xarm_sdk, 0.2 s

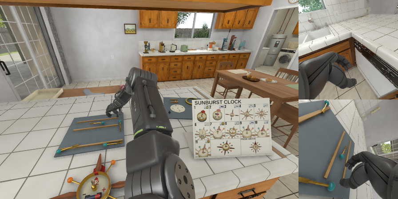R 427 -717 76, 3 -33 -94, 100 7 0, 35, tips 13 16 104, 20 63 106, 5 63 105, -8 34 55, -18 33 50. L 602 181 115, 6 -48 -88, -95 -30 10, 32, tips 13 -17 105, 20 -61 105, 5 -62 105, -8 -34 55, -18 -33 50. Base. Head -80 29. Camera 70 -91 575, 16 -86 -48, -98 -18 0
right.set_servo_cartesian([426.5, -716.7, 76.3, 179.8, 19.6, 93.7])
right.set_gripper_position(368)
right.move_thumb(12.7, 15.6, 104.4)
right.move_index(19.6, 63.4, 105.5)
right.move_middle(5.5, 62.9, 105.2)
right.move_ring(-7.9, 33.8, 55.2)
right.move_little(-18.0, 32.8, 49.9)
left.set_servo_cartesian([601.5, 181.1, 115.4, 173.3, -28.2, -69.5])
left.set_gripper_position(339)
left.move_thumb(12.8, -16.9, 104.7)
left.move_index(20.2, -61.5, 105.2)
left.move_middle(5.5, -61.8, 105.2)
left.move_ring(-8.4, -33.8, 55.0)
left.move_little(-18.3, -32.6, 49.7)
base.move(0.0, 0.0, 0.0)
head.move(-79.5, 28.6)

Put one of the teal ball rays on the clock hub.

right.set_servo_cartesian([418.1, -719.8, 67.9, 179.8, 19.7, 93.8])
right.set_gripper_position(365)
right.move_thumb(12.8, 15.9, 104.4)
right.move_index(19.5, 63.4, 105.5)
right.move_ring(-7.9, 33.8, 54.8)
right.move_little(-17.9, 32.9, 49.9)
left.set_servo_cartesian([601.4, 181.2, 115.4, 173.4, -28.2, -69.5])
left.set_gripper_position(337)
left.move_thumb(12.1, -16.1, 104.8)
left.move_index(20.1, -61.0, 105.1)
left.move_middle(5.5, -62.0, 105.2)
left.move_ring(-8.4, -33.8, 55.1)
left.move_little(-18.1, -32.6, 49.7)
